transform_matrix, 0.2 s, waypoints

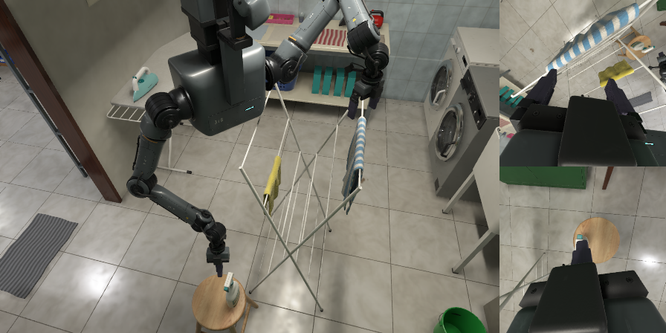R 352 -279 828, 39 -23 -89, -50 -86 0, 0. L 348 387 1429, 0 0 -100, 0 -100 0, 94. Base. Camera 944 -406 2160, -59 31 -74, 51 86 -5
right matrix: 0.771 -0.503 0.391 0.352 -0.450 -0.864 -0.226 -0.279 0.452 -0.002 -0.892 0.828; gripper: 0.000
left matrix: 1.000 0.000 0.000 0.348 0.000 -1.000 -0.001 0.387 0.000 0.001 -1.000 1.429; gripper: 0.094
base: 0.000 0.000 0.000

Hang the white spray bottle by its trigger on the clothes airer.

right matrix: 0.759 -0.526 0.385 0.350 -0.470 -0.851 -0.236 -0.273 0.452 -0.002 -0.892 0.824; gripper: 0.040
left matrix: 1.000 0.000 0.000 0.348 0.000 -1.000 0.000 0.387 0.000 0.000 -1.000 1.429
